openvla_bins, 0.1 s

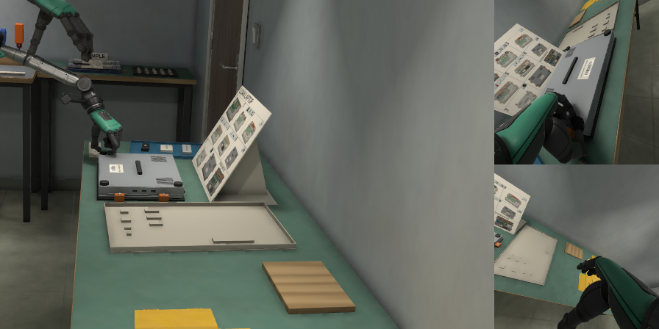R -390 -234 1488, -8 96 27, 99 9 -4, 96, tips 15 -12 123, 21 106 124, 4 106 125, -13 107 122, -28 104 102. L -447 -32 2239, -9 96 28, -84 -22 50, 16, tips 17 -26 106, 17 -69 108, 7 -43 74, -10 -40 65, -21 -39 59. Base. Camera 658, 8 -96 -27

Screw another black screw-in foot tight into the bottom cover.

128 128 128 128 128 128 255 128 128 128 128 128 128 128 128 128 128 128 128 128 128 128 128 128 128 129 104 122 42 128 128 128 128 128 128 128 128 128 128 128 128 128 128 128 128 128 128
